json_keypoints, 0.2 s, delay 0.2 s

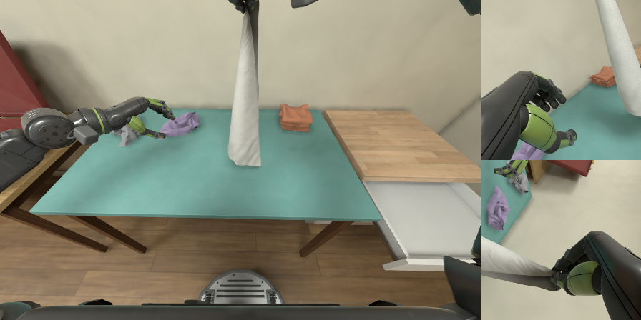R 527 -9 1345, 82 -15 -56, 18 98 0, 0, tips 17 43 125, 20 54 126, 4 46 125, -12 47 122, -27 49 109. L 492 223 1087, 36 -48 -80, -73 39 -57, 43, tips 15 -17 125, 21 -76 126, 4 -76 125, -12 -77 122, -28 -78 109. Base. Head 0 48. Camera 101 2 1370, 67 0 -74, 0 -100 0
{"right": {"points": [428.8, 8.3, 1411.2, 525.2, -19.3, 1344.6, 528.7, 0.4, 1344.6], "thumb": [16.6, 43.0, 124.7], "index": [20.4, 53.9, 126.3], "middle": [4.1, 45.9, 125.0], "ring": [-12.3, 47.4, 122.0], "little": [-27.2, 49.2, 109.4]}, "left": {"points": [448.6, 281.3, 1183.0, 469.1, 235.4, 1069.5, 515.3, 211.0, 1105.5], "thumb": [14.9, -17.5, 124.6], "index": [20.8, -75.9, 125.6], "middle": [4.0, -75.9, 125.1], "ring": [-12.4, -76.6, 121.7], "little": [-27.6, -78.4, 109.0]}, "base": [0.0, 0.0, 0.000], "head": [0.002, 0.836]}

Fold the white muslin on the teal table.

{"right": {"points": [415.9, -11.6, 1409.4, 518.0, -18.0, 1345.8, 517.3, 2.0, 1345.8], "thumb": [17.4, 62.0, 116.7], "index": [19.8, 40.6, 121.0], "middle": [4.6, 42.0, 122.7], "ring": [-12.3, 47.7, 122.0], "little": [-27.3, 49.9, 109.3]}, "left": {"points": [448.8, 281.3, 1183.1, 469.2, 235.4, 1069.6, 515.3, 211.0, 1105.4], "thumb": [14.8, -17.1, 124.3], "index": [20.7, -76.3, 125.7], "middle": [4.0, -76.0, 125.1], "ring": [-12.3, -76.6, 121.7], "little": [-27.6, -78.6, 109.0]}, "base": [0.1, 0.0, 0.000], "head": [0.005, 0.835]}
